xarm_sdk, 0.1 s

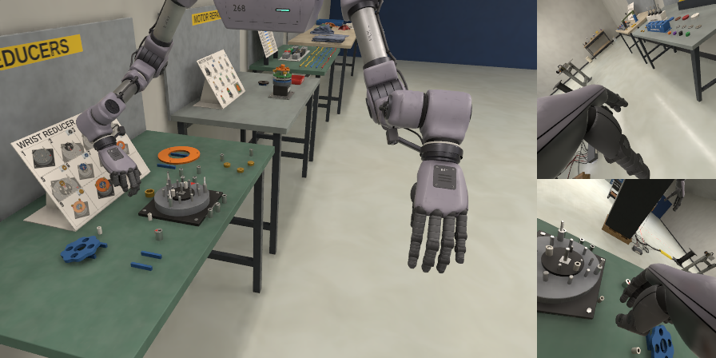R 289 -352 110, 1 0 -100, 36 93 1, 20, tips 15 30 124, 22 64 125, 5 64 125, -11 40 66, -27 38 59. L 592 425 300, 0 0 -100, -100 0 0, 96, tips 15 12 123, 26 -105 124, 5 -106 125, -16 -106 122, -40 -102 103. Base. Camera 1183 310 692, -86 -22 -46, -26 97 3
right.set_servo_cartesian([288.7, -351.7, 109.9, 179.7, 0.4, 158.9])
right.set_gripper_position(174)
right.move_thumb(14.7, 29.5, 124.4)
right.move_index(22.0, 64.1, 125.3)
right.move_middle(5.0, 64.2, 125.4)
right.move_ring(-11.3, 40.0, 66.0)
right.move_little(-27.1, 37.7, 59.3)
left.set_servo_cartesian([592.5, 424.5, 299.8, -180.0, 0.0, -90.0])
left.set_gripper_position(850)
left.move_thumb(15.0, 12.0, 123.1)
left.move_index(25.9, -105.4, 124.4)
left.move_middle(5.0, -106.2, 125.3)
left.move_ring(-16.1, -106.3, 121.7)
left.move_little(-39.7, -102.0, 103.2)
base.move(0.0, 0.0, 0.0)

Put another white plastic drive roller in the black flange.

right.set_servo_cartesian([325.3, -375.3, 93.9, 180.0, 0.8, 149.9])
right.move_thumb(14.7, 29.8, 124.4)
right.move_index(22.3, 64.9, 125.4)
right.move_middle(5.0, 64.3, 125.5)
right.move_ring(-11.5, 40.0, 65.4)
right.move_little(-27.3, 37.7, 59.4)
left.set_servo_cartesian([592.5, 424.7, 299.9, -180.0, 0.0, -90.0])
